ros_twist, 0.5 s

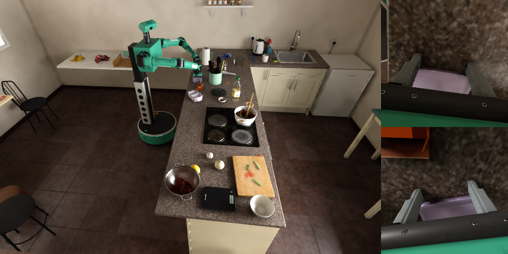R 583 167 13, -1 6 -100, -97 -22 0, 74. L 532 362 13, 1 -6 -100, 97 23 0, 74. Base. Camera 1097 -2166 1305, -20 73 -65, 97 24 -3

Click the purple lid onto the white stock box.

right_twist: {linear: {x: -0.008, y: 0.022, z: 0.004}, angular: {x: 0.01, y: 0.00, z: 0.00}}
right_gripper: {position: 0.074}
left_twist: {linear: {x: 0.005, y: -0.018, z: 0.012}, angular: {x: 0.00, y: 0.00, z: 0.00}}
left_gripper: {position: 0.074}
cmd_vel: {linear: {x: 0.000, y: 0.000}, angular: {z: 0.000}}
